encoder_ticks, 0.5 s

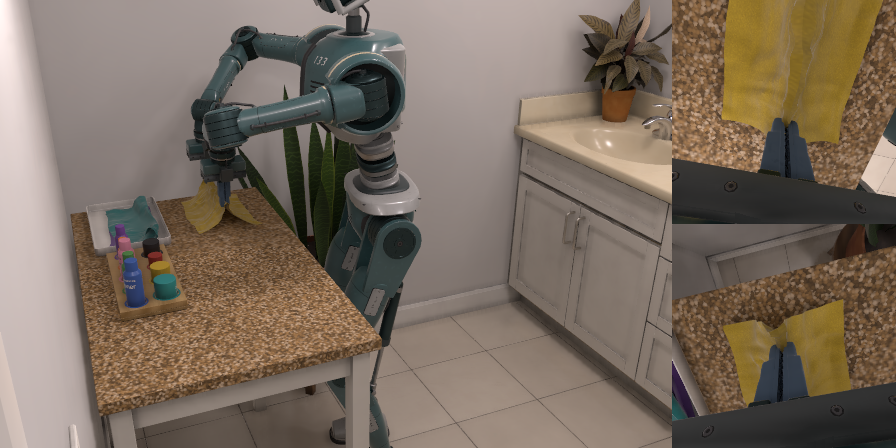R joints 95 51 -123 112 -102 67 -38, 405 -259 78, 2 -11 -99, -98 -20 0, 2. L joints 81 4 -106 94 78 -70 15, 368 -77 75, 3 -9 -100, -98 -21 -1, 2. Torso joints 462. Base. Camera 390 1714 785, -16 -90 -40, -98 18 -1
3134,2631,653,3322,882,2813,1615,2,2974,2092,846,3118,2934,1256,2223,2,462,0,0,2048

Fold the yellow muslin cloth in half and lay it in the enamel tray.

3208,2644,686,3367,931,2905,1618,0,3029,2124,904,3174,2979,1227,2226,0,462,0,0,2048
